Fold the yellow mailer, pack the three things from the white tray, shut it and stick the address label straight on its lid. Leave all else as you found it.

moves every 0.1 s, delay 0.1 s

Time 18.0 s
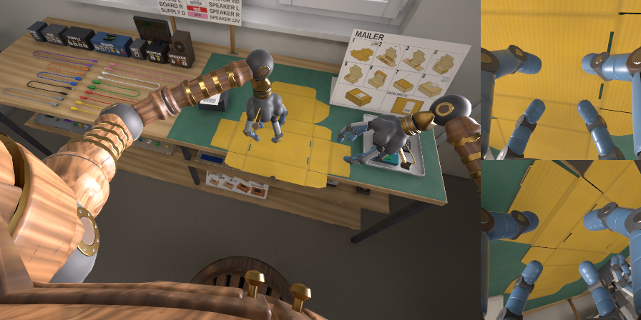C559 R600669367447583516426446539078t500452678i549500678m500549678r451500678e653623253 L528674389518598491414511451069t500545677i544500677m500456677r455500677e421619353

R510507490509491507500 L510508491502500498500t500509503
R505511493506494505500 L506513494r494500502
R500515496502497502500i501500500m500501500e496505499 L502516497
R497517499 L500516499
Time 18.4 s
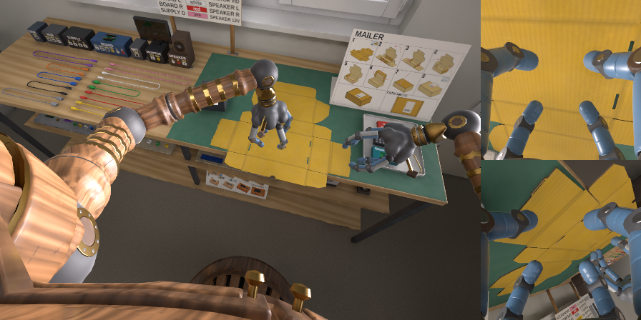C559 R604673364437575518428434521079t500450679i549500679m500549679r451500679e650629247 L533678386520598494414514451079t500549679i549500679m500451679r451500679e422621352

R497516500 L499516499
R497513500 L499516499
R498509499 L499514499
R499507499 L499510499
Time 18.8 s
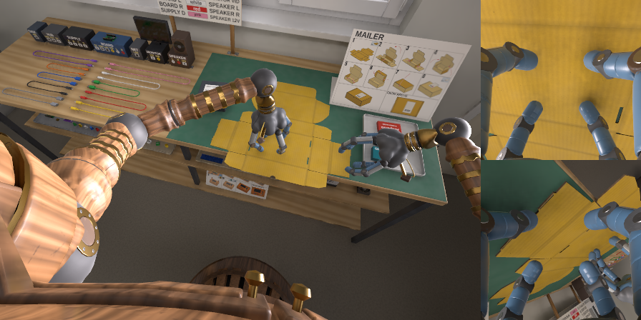C559 R603680364437575518428434521080t500450679i550500679m500550679r451500679e648631246 L533686386520598494414514451079t500549679i549500679m500451679r451500678e423625350

R499505500 L499512499
R499503501 Lt500502501
hold
L500511500t500503502r498503502
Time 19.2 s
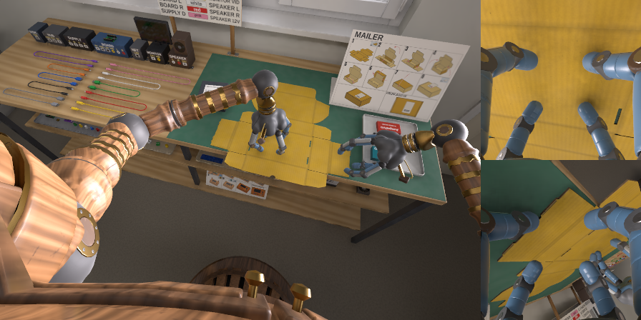C559 R604681364437576518427434521078t500452678i550500679m500550679r451500679e648632248 L533686387518598494414513451077t500548678i549500679m500451679r451498678e424625351

Rt500496501 Lt500504502
R497500501 Lr498504502
R494500502t500495501
R490500504t500495501 Lt500504502
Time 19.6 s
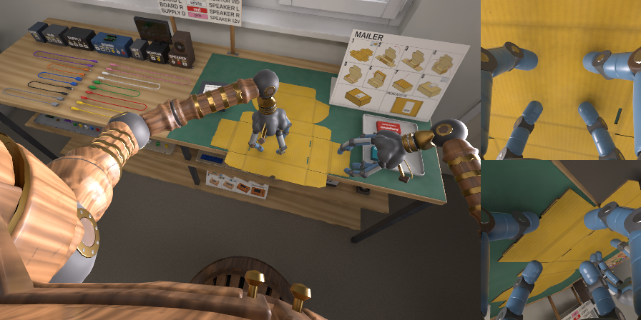C559 R604681364437576518427435521078t500452678i550500679m500550679r451500679e648631248 L533686387517598494414512451078t500548678i549500679m500451679r451499678e425625352

R489500503 Lt500504503r497504503
R491500502t500495502 Lt500505503
R493501502 Lr497505503
R493501502
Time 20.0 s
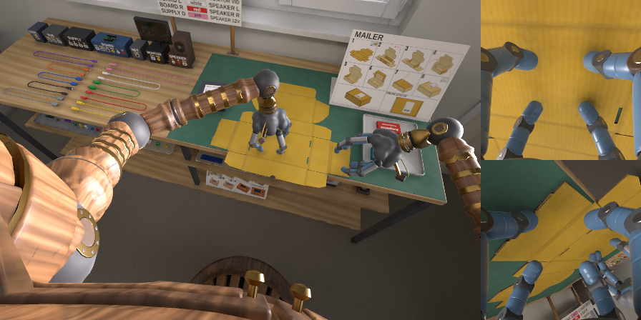C559 R601681366438576518427435521080t500451678i550500679m500550679r451500679e647632249 L533686387517598494414512451078t500549679i549500679m500451679r451499678e425625352

R493500501 L499512499r496505502
R493499501 Lt500505502
R493497501
R492493501e501498503
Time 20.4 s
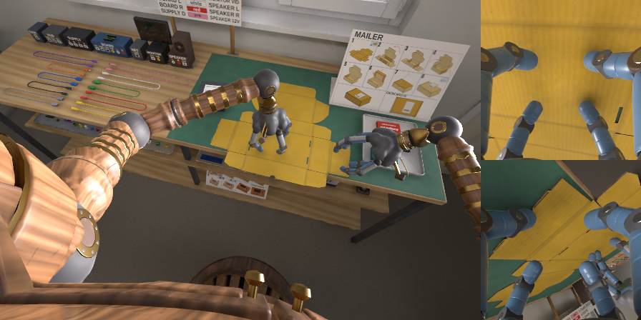C559 R600680366438576518427436521083t500447680i550500679m500550679r451500679e647632249 L533686387517598494414512451079t500549679i549500679m500451679r451500679e425624352

R490488502t500501500e503496504 Lt500505502r495504502
R488483503t500505499
R485480503t500509499
R483481504t500513498
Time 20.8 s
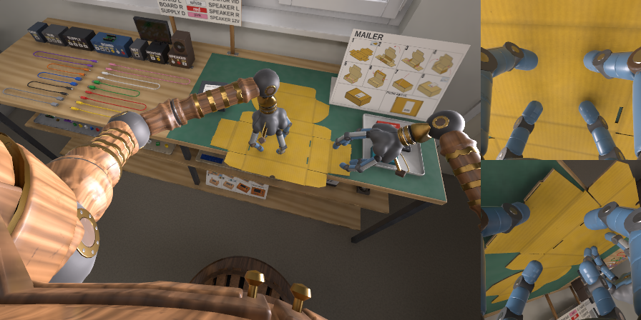C559 R598676366438577518426436522091t500439681i550500679m500550679r451500679e649629250 L533686387517598494414512451079t500549679i549500679m500451679r451500679e425624352

R484489503t500516497 Lt500505502r494504502
Rt500519497
Rt500520496
Rt500520496
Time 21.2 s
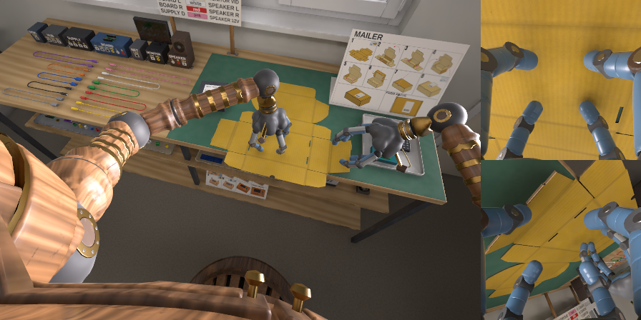C559 R596670367440578517425438522088t500443680i550500679m500550679r451500679e650627252 L533686387517598494414512451079t500550679i549500679m500451679r451500679e424624352

Rt500518496
R494507501
R501512499 Lr493504503
R507514497t500498503 Lt500506502
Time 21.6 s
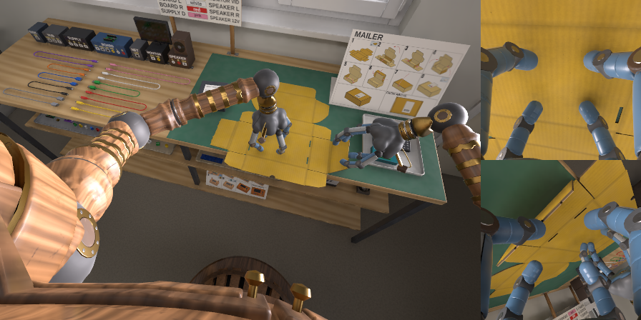C559 R597671367440578517425437522066t500464674i550500679m500550679r451500679e650627252 L533686387517598494414512451079t500549679i549500679m500451679r451500679e425624352

R508513497t500494504
R507507497t500492504 L498503499e495502497
R508499497t500493503 L498489499e494497500
R506480498t500493502e507490500 L497471499500499497500r492504502e494492503
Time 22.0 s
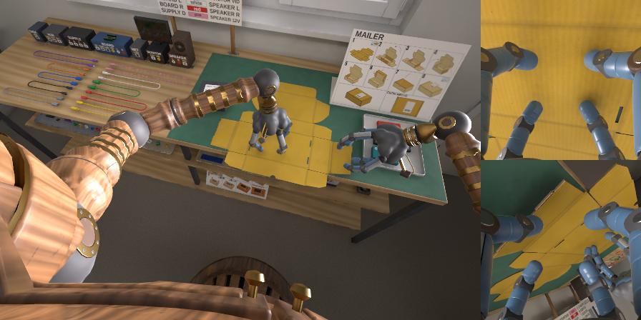C559 R601675365437576518427435521073t500457678i550500679m500550679r451500679e649629249 L533685386518598494414513451082t500552680i549500679m500451679r450501680e424624351

R501459500500502500500t500495501e512481505 L497456497t500498499r500499499e494486507
R490461508496510497500t500497500 L492462486504493497500t500496498r504497498
R479480520491520494500t500498499 L485478472509485496500t500495498r505496498
R471497528488526494500t500499499 L480494463512479495500
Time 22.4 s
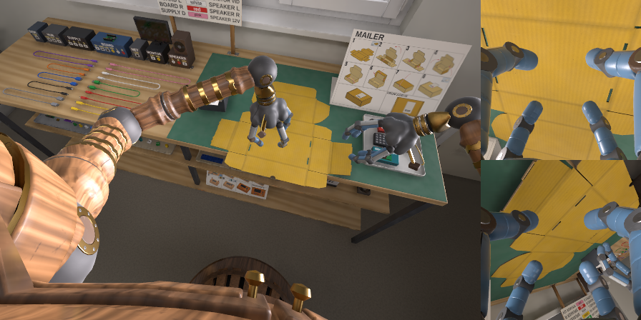C559 R600662367442578521428438532079t500451680i550500679m500550679r451500679e653624249 L531670382522598501419518445081t500552679i549500679m500451679r447502680e420621352

R471505531487527493500 L478503460513477495500r502499499e473532464
R471508530488527493500 L479508459513477495500e478532461
R472508530488528493500 L480509459513476496500e484532459
R472508530488528492500 L480509459513476496500e489529460
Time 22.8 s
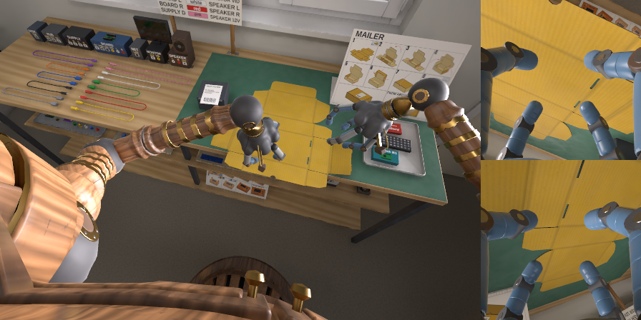C559 R589664381460588525444455570080t500450679i550500679m500550679r451500679e652620264 L522671366525593528444537426079t500550679i550500679m500451679r450500679e407634336

R472508530488527492500 L480509459514476496500e492526463
R472509530488527492500 L479510459514476496500e496522468
R472509531488528492500 L480510459513477496500e501519474
R472508531488528492500 L486506471509484497500
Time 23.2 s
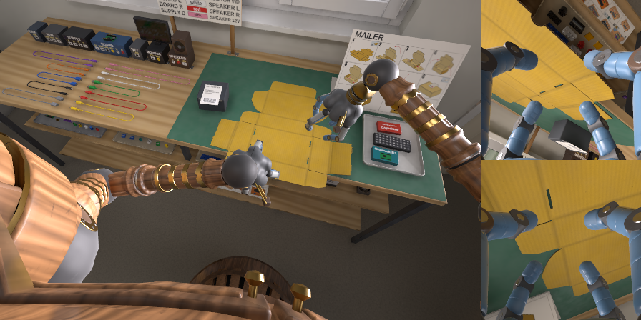C559 R578668395479596519476477594080t500450679i550500679m500550679r451500679e643614287 L513674349517582554476557421079t500550679i550500679m500451679r450500679e403646319

R472509530488527492500 L494503487504493500500
R474509531489527492500
R474509530489526492500e446478550
R481505521492519494500e459478537
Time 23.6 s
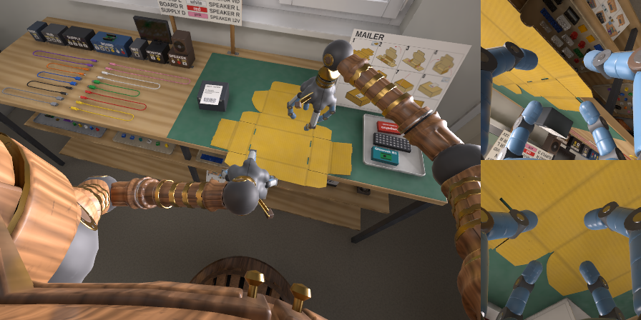C559 R567673408496600505515496599080t500450679i550500679m500550679r451500679e623608311 L511675344512579561485562423079t500550679i550500679m500451679r450500679e404649315

R492501508e481489517
L500499499500500500500
R502499498501500500500
hold
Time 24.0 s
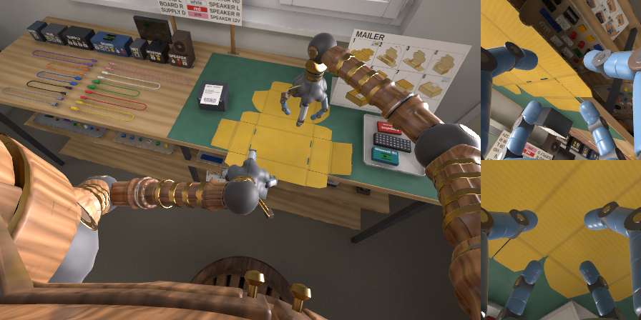C559 R564673412500600500527500596080t500450679i550500679m500550679r451500679e614602320 L511675344512579560485562423079t500550679i550500679m500451679r450500679e404649314

R500500499
hold
L500500499
L500501499
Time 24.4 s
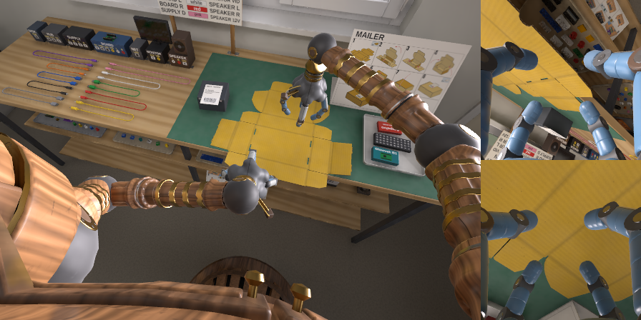C559 R564674412500600500527500596080t500450679i550500679m500550679r451500679e613602320 L511675344512579560485562423079t500550679i550500679m500451679r450500679e404649315

hold
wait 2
Rt500506501i499500501m500499501r501501501
Rt500526502i494502503m500494503r506502503
Rt500551496i494503509m499494509r505503510
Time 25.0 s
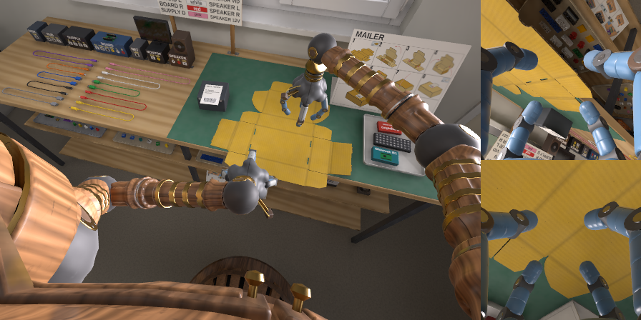C559 R564674412500600500527500596079t500451679i550500679m500550679r451500679e613602320 L511676344512579560485562423079t500550679i550500679m500451679r450500679e404649315

Rt500568482i484505509m499484509r515503509
Rt500553480i485504506m499485506r514502506
Rm500487502
Rm500492500r508501500
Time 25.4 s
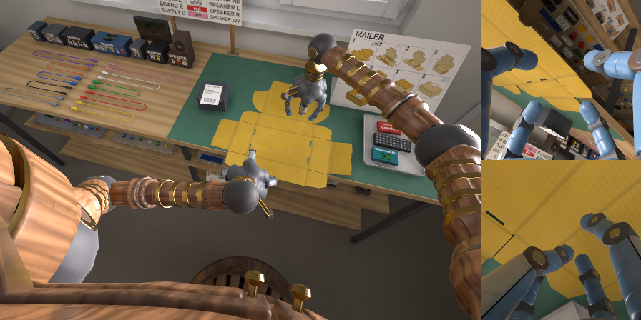C559 R564674412500600500527500596003t500517668i540505690m499540690r460503690e613602320 L511676344512579560485562423079t500550679i550500679m500451679r450500679e404649315

Rt500506495
Rt500504497r502500500
Rt500504496 Lt500495501i499500501m500501501r502500501
Rt500502498 Lt500474502i494498505m500507505r506499505
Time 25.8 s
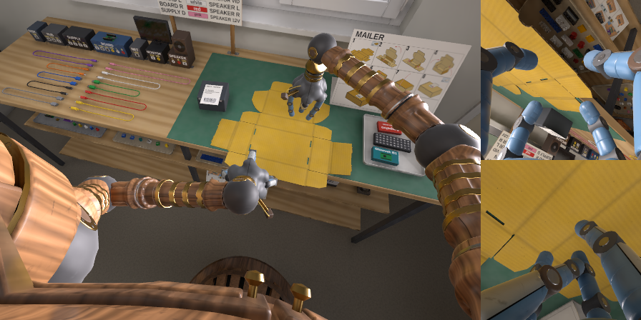C559 R564674412500600500527500596000t500526662i533505689m499535690r468504690e613602320 L511676344512579560485562423079t500550679i550500679m500451679r450500679e404649315

Rt500503497 Lt500449497i491497509m499508510r509498510
Lt500432483i484495509m499515509r515497509
Rt500503497 Lt500445478m499514505r515497505
Rm500497499 Lt500471484r512498501
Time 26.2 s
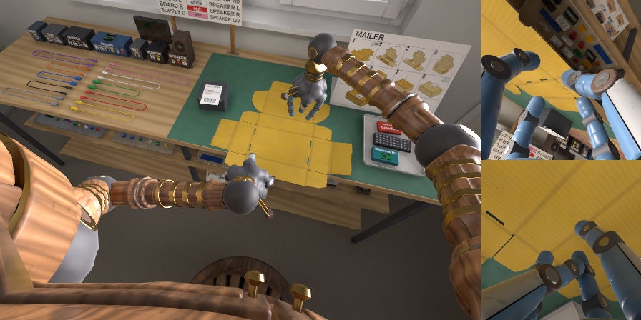C559 R564674412500600500527500596000t500526662i532505689m499536690r468503690e613602320 L511676344512579560485562423027t500503678i544497688m499456688r456498688e404649315

Rt500502498 Lm500506500r506499500
Rt500501499 Lt500499499i496500498m500501500r503500498
Lt500506505i493502489m500510489r507501489
Lt500513510i494504470m501507467r507503469
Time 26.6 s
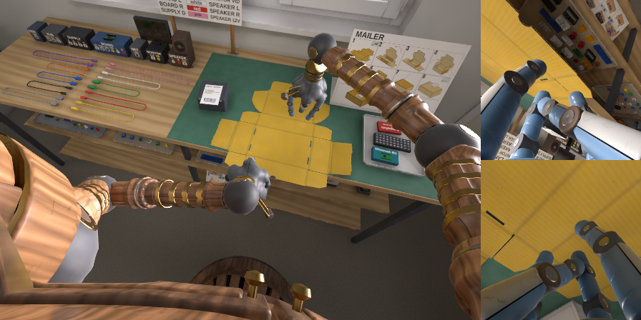C559 R564674412500600500527500596000t500526662i532505689m499535690r468503690e613602320 L511676344512579560485562423000t500474663i533495689m499465690r467496689e404649315

Rt500504497 Lt500523515i503505451m501502450r497503451
Lt500525515i509503458m501497455r491502458
Rt500502498 Lt500528517i511501473m501502463r488501473
Lt500509504i505500489r495501489
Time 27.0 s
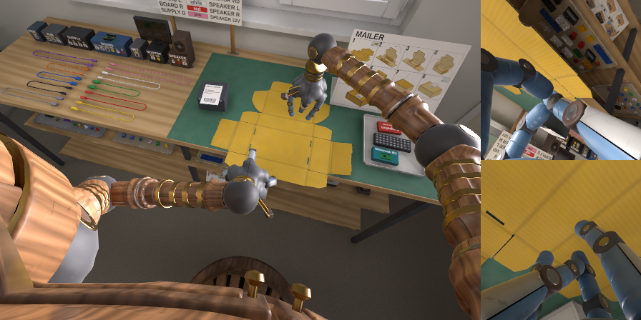C559 R564674412500600500527500596000t500527662i532505689m499535690r468503690e613602320 L511676344512579560485562423002t500492675i527500643m500470648r473499643e404649315

Rm500498500 Li504500496m500496494r496500496
Rt500502498 Li502500498r498500498
R500510499t500501499 L503514498504500499500
R500527499m500497499 L508536497509500498500
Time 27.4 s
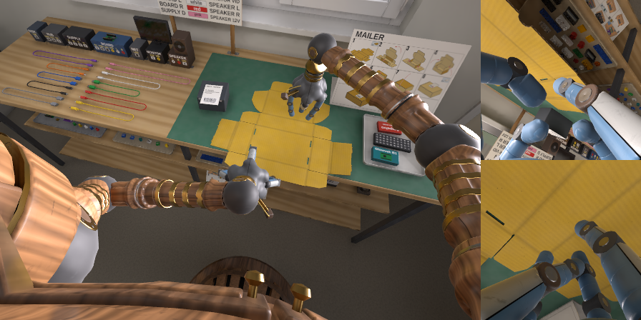C559 R564674412500600500527500596000t500526662i532505689m499536690r468503690e613602320 L511676344512579560485562423015t500500679i534500633m500466632r466500633e404649315

R500531499m500496499 L509546498510500498500
R500521499t500505496 L508544501507501499500
R499511499 L505530503504501499500
R500509498t500502498 L503512504
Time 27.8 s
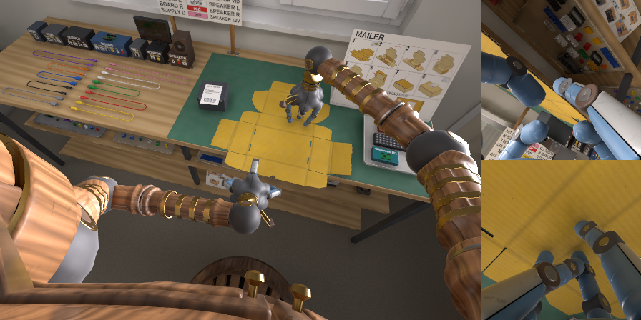C559 R564684412500600499527501596000t500526662i532505689m499535690r468503690e611607319 L514691345513571569487570430015t500500679i534500632m500466632r466500632e403649314

R500510497 L503502508
R500510498i498500500 L505499515
L506499520
Rt500500499i498499500m501497499 L506499521
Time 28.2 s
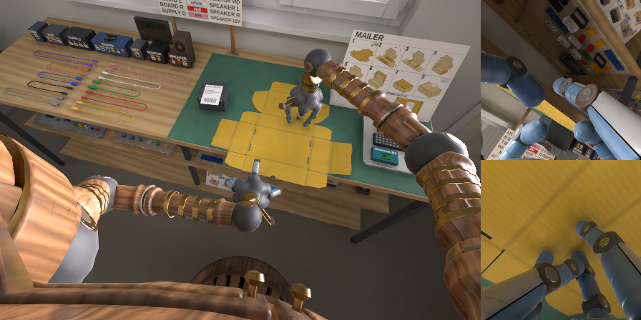C559 R564685413501600501527499596000t500526662i532506689m499534690r468504690e611608320 L516696350514569571487572432015t500500679i534500632m500466632r466500632e404649316

Ri499499500m501497499 L505495515
Rm501497499 L502488506
Rt500502498m501496499 L500477501
Rm500497499 L501465502e503497507
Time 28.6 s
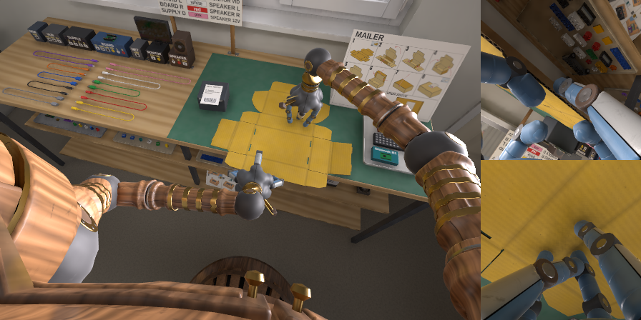C559 R564685413500600501527499596000t500525662i532505690m499533689r468503690e610607320 L518695356514570570487572432015t500500679i534500632m500466632r466500632e405649316

Rm500498500r500501500 L502457505t500499500e507498509
Re499501500 L503452509e511500509
Rm500499500 L505451514e515501510
Rm500499500 L506453520t500496498e519499512
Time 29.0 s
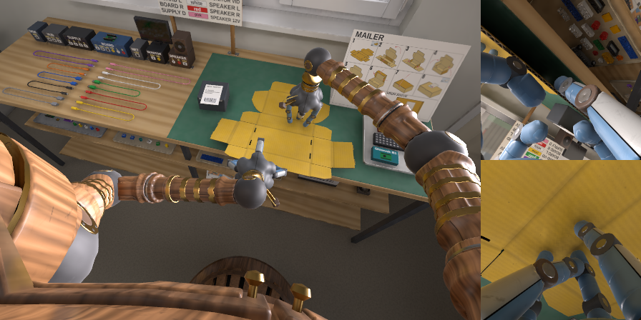C559 R564685413500600500527500596000t500525662i531505689m499533690r468503690e611607320 L519676359514570570487572431017t500503680i534500632m500466632r466500632e408648320

L507456524e520497515
L508460526t500496498e520495518
Ri501500500 L509465528t500496497e519492520
Rm500499499r500502500 L509468530t500495497e517489521
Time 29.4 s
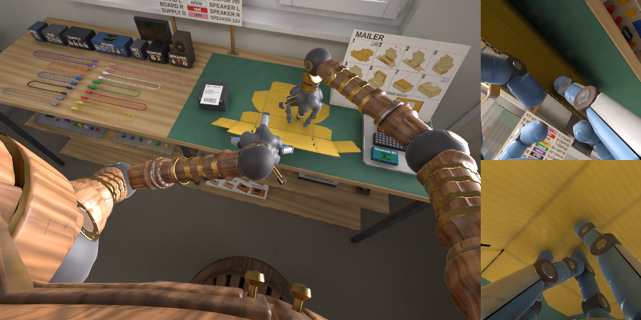C559 R564685413500600500527500596000t500525662i532505690m499533690r468503690e611606320 L521657369514570570487571431016t500502680i534500632m500466632r466500632e416647326

L509473531e514487521
Rm500498499 L509477531e511486520
L507484523
Rm500499500 L503493509
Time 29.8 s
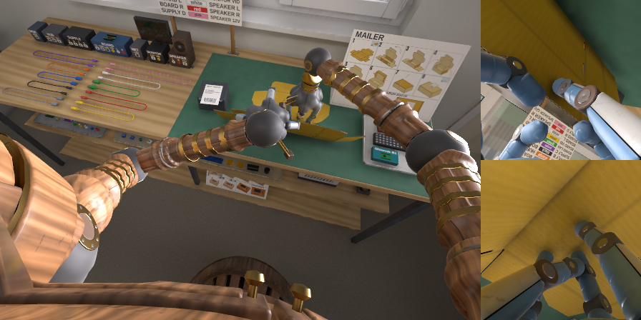C559 R564685413500600500527500596000t500526661i532505689m499533689r468503690e611606320 L525645382513570570487571431014t500499678i534500632m500466632r466500632e423642335

hold
L500499499
Lt500499499
L498506491
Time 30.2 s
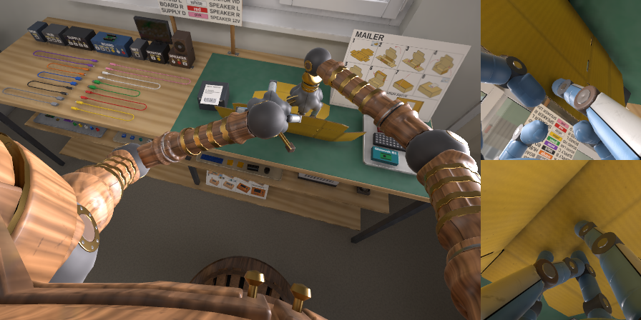C559 R564685413500600500527500596000t500526661i532505689m499534689r468503690e611606320 L526643385514570570487572432013t500499678i534500632m500466632r466500632e424641336

Rt500502498m500498500r499502499 L493515476t500499500
L490524467e486514479
Rm500497500 L491529466t500501501e484513478
R500502497r499502500 L492533468e484511478
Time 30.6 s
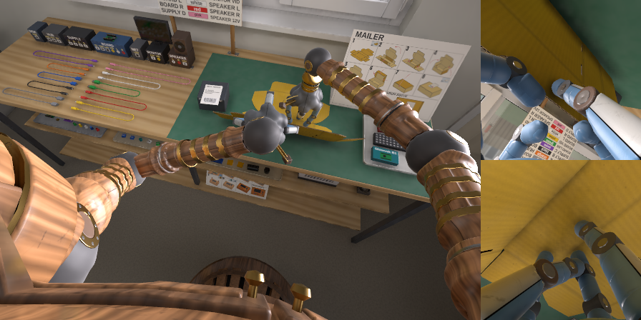C559 R564685413500600500527500596000t500526661i532505689m499534690r468503689e611606320 L523649376514569571487572432013t500498678i534500632m500466632r466500632e420645331

R500490495r497502501 L492536470e483508480
R497475487501501499500i500499500r501500500 L493538474e482505483
R493462476504500499500t500502498m500498499r502499500 L493540476e483503485
R489464465506500498500 L495542480t500501500e485501488
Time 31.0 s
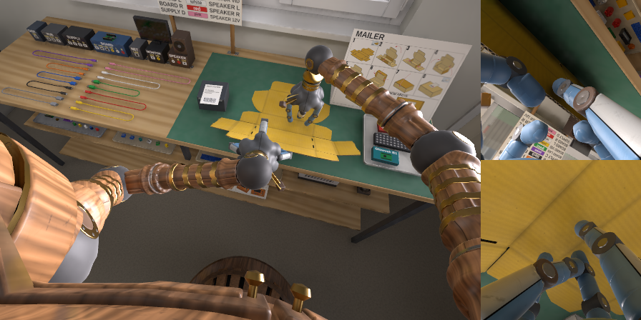C559 R563680410501600501528499596000t500526661i532505689m499535690r465505690e614606317 L520665363514569571487572432014t500499679i534500632m500466632r466500632e411648320

R485473458508500498500 L496544484
R479482455508500498500 L497543490
R474487455509500497500e512511485 L498540494
R472496455508500497500e507512487 L498534495
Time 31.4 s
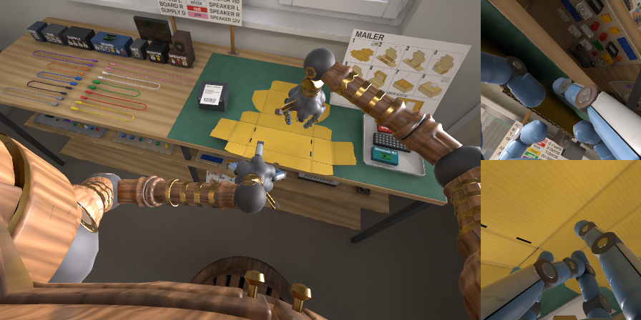C559 R556668394503599514527486595000t500526661i532505689m499534690r468504689e625609309 L518684357514569571487573432015t500500678i534500632m500466632r466500632e405649317

R473508455507500498500e502518486 L498525494
R480518462504500499500t500502499e499519487 L496514485
R489524474e498517489 L493504472
R496527484e498515490 L487489472498501500500
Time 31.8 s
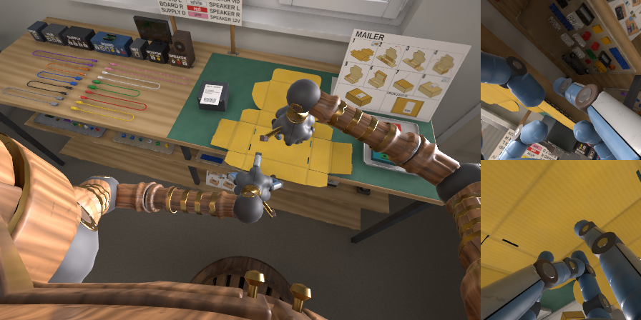C559 R546669378507597525527474593000t500526661i532505689m499534690r468504689e627616302 L517695354514569571487572432015t500500679i534500632m500466632r466500632e404649314

R498527489t500501500e498513491 L482471484496502501500
R498524493t500501499 L475464500493504503500
R498521495 L466466514489506504500
R499516497t500503497 L462469524488508504500
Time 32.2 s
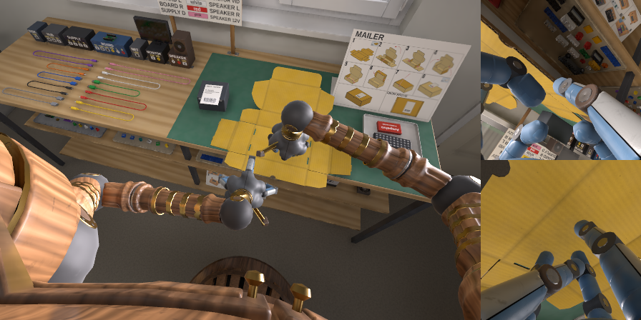C559 R544682371507597525527474593000t500527661i532505689m499535690r468504689e627622298 L509686346515573566483568429015t500500679i534500632m500466632r466500632e396644316

R500511498t500501499 L462470528488510504500e453454510
R500508499t500504497r501499500 L466473533490512504500
R501508500500500500500t500501499 L470476539491514504500
Rt500502498r501497500 L476479544493516503500
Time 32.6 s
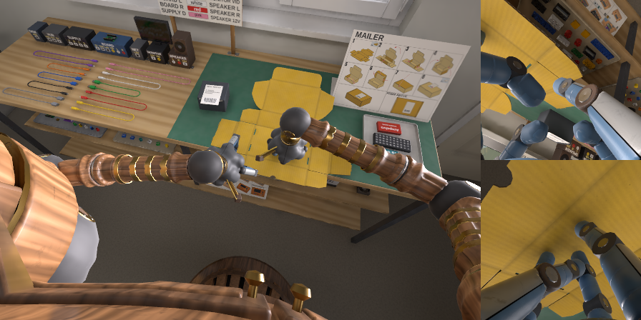C559 R544685371507597525527474593000t500527661i532506689m499535690r468506689e627624298 L493674358519584550468554422015t500500679i534500632m500466632r466500632e377625320

Rm500498500r501496500 L481481548496517502500
R501508500 L483483550497518501500e480447513
Rt500501499m500498500 L484484551498518501500e485448514
Rr500496501 L485484551498519501500
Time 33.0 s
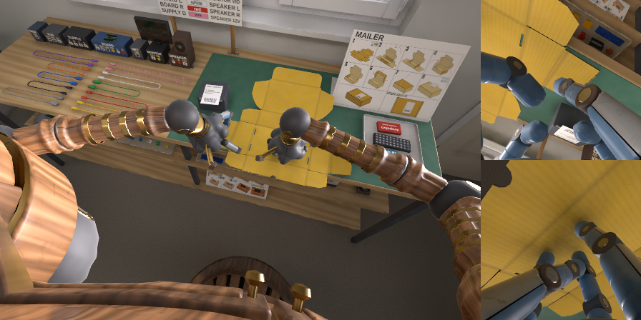C559 R544685371507596525526474593000t500528661i532506689m499536690r469505689e627624297 L484667377527589537447546429015t500500679i534500632m500466632r466500632e365603325

Rt500501499m500497499r500495501 L486485551498519501500
Rt500501499m500496499 L489487553499519501500
Ri501498501 L493489554500518501500
Rm500498500r498494500 L500494553501518500500
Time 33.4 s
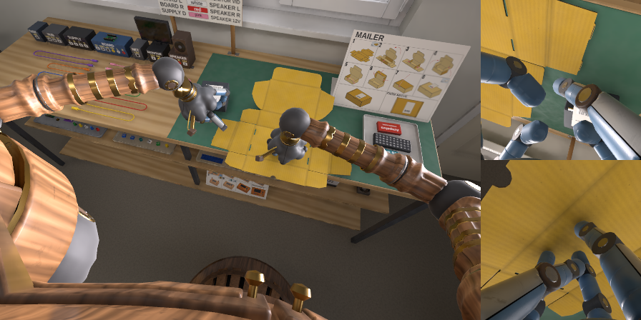C559 R544685371508596525526473593000t500527661i531506689m499535690r470505690e627624297 L478661400534591526427542446015t500500679i534500632m500466632r466500632e364584333

L508500552502518500500
Ri503499501m500497500r497494500 L514506550503517500500e531503529
Ri501499500m500496499 L519510547505516500500e535508529
Ri499499500 L522512546505515499500e538513527
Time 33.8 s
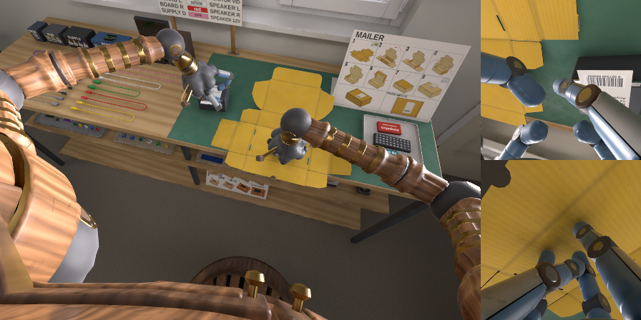C559 R544685371506596526526473593000t500527661i530505690m499536691r471504689e627624297 L481661423540590517415543468015t500500679i534500632m500466632r466500632e375582344

Rt500501499i498499499m500497499r494495501 L523514545505515499500e542515526
Ri501499500m500497499 L524514545506515499500e546516525
Ri504499500r493495500 L524515544506514499500e551515525
Ri505499501r493495500 L523514542505513500500
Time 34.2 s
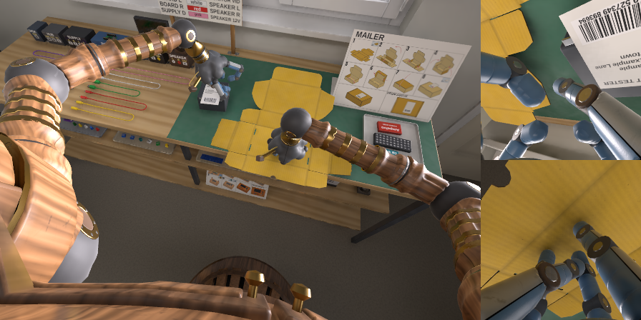C559 R544685371506596526526473593000t500527661i530505689m499535690r471504689e627624296 L491666443545588512412546492015t500500679i534500632m500466632r466500632e393587356

Rm500498500 L521512537505512500500
Rr493495499 L522512532505510498500
Rm500498500r496495499 L531514520505507492500
Rm500497499 L538516507505504488500e531524500
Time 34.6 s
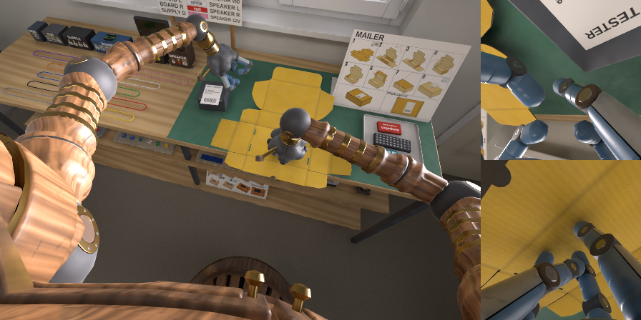C559 R544685370507596526526473593000t500527661i531505689m499536690r468504688e627624297 L501672460550587508413549512015t500500679i534500632m500466632r466500632e416592364

Ri506499501r497495500 L526511500504501492500e515516498
Rr497495501 L509504498502500497500
L501500498
Ri506499501r498495502
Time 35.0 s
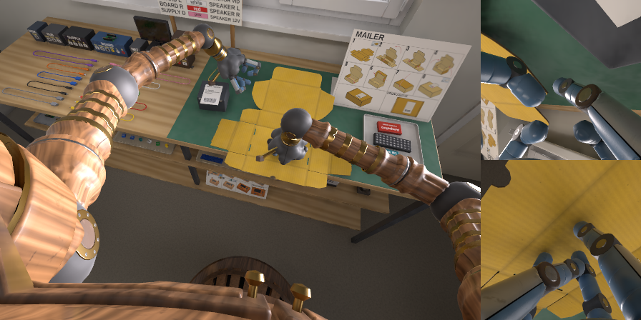C559 R543685370506596526526473593000t500527661i530505689m499535690r467503687e627624296 L512676462560580509420558518015t500500679i534500632m500466632r466500632e424599364

Ri506499501
Rr498495502
Ri504499501r498495502
Ri505499502
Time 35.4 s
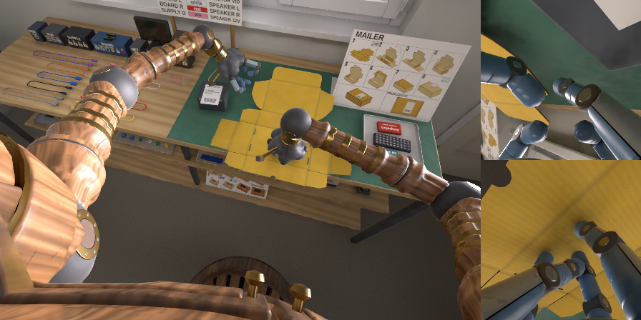C559 R544685370507596526526473593000t500527661i532505689m499535690r468504688e627624296 L512676462560580509420558518015t500500679i534500632m500466632r466500632e424599364

Rr499495502
Ri504499501
Ri505499501r499495501
Ri507499501r494495502 L501500499
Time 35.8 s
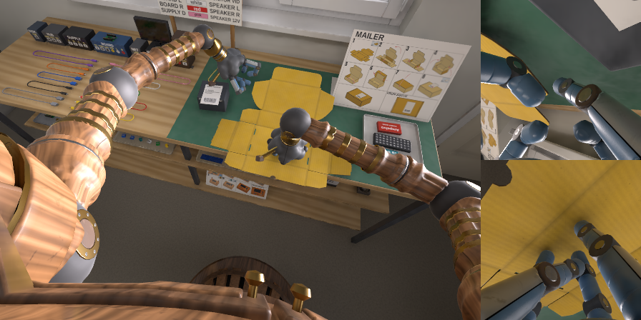C559 R544685370507596526526473593000t500527661i532505690m499535690r470504689e627624297 L512676462560580509420558518015t500500679i534500632m500466632r466500632e424599364

Ri505499501 L504504499499497501500
L509511500497493504500
Rr493495501 L514513499497492504500
Rr492494501 L518507496499496500500
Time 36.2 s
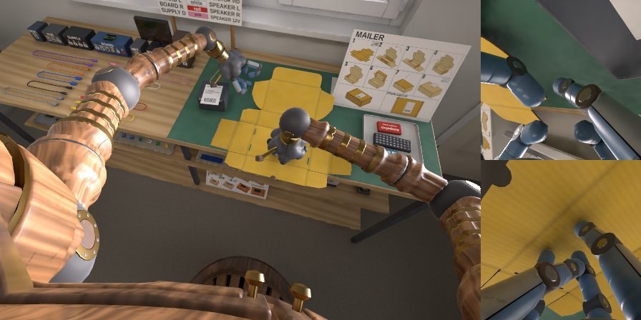C559 R544685370508596526526473593000t500527661i532505689m499535690r471504690e627624297 L513679462557581510418556512015t500500679i534500632m500466632r466500632e426599364

L520502493501499498500
Rr491495501 L521499493
Rr490495501 L516494492501500496500e500503498
Ri507498501r489495501 L506486491503501489500e483511492
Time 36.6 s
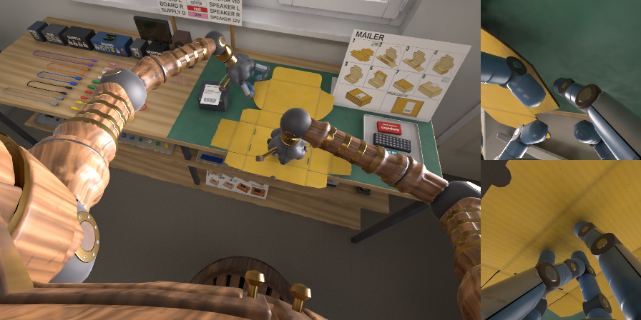C559 R544685370507596526526473593000t500527661i531505689m499535690r472503689e627624296 L521681461557581512418557509015t500500679i534500632m500466632r466500632e429601364

L496478489506507483500e474521485
Rr488495501 L492469486510517479500e480526483
Ri504499501r487495501 L491464483513524480500e491521488
Rr487495501 L491461477513527490500t500499500e495502498
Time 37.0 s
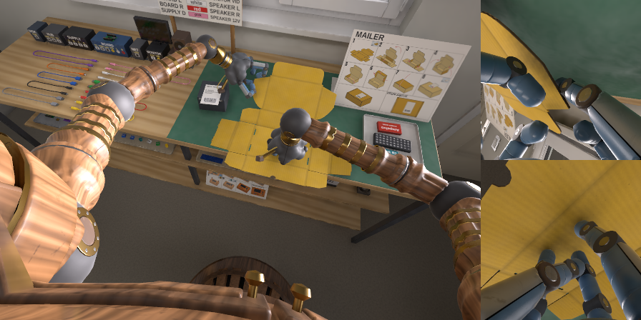C559 R544685370507596526526473593000t500527661i532505689m499535690r472503689e627624297 L522671456575565510434572524015t500501679i534500632m500466632r466500632e419608359

R501508499500500500500i503498501r486495500 L492460471513529499500e496485506
R501508498503500499500 L491462467511528503500e495479508
R500509497506500498500i503499501r486495499 L490467464509527504500e494480506
R500510497509500498500r487495501 L490473462508526504500t500498499e495482506
